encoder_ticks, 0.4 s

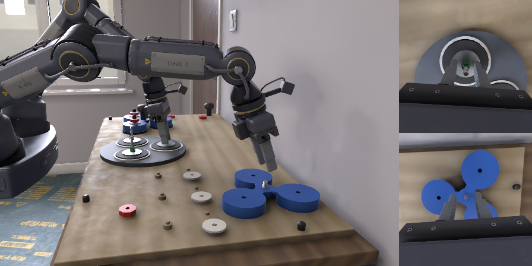R joints 18 62 8 27 -20 67 -19, 725 -419 102, 34 2 -94, 5 -100 0, 35. L joints -35 55 -10 82 -17 44 24, 535 -44 56, 19 -5 -98, -27 -96 0, 32. Torso joints 518. Base. Camera 448 -1061 358, 18 95 -27, 98 -19 0
2258,2754,2142,2355,1816,2808,1834,35,1646,2669,1931,2977,1857,2548,2319,32,518,0,0,2048

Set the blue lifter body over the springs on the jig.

2266,2757,2140,2385,1816,2774,1836,35,1646,2669,1931,2976,1857,2548,2318,32,518,0,0,2048
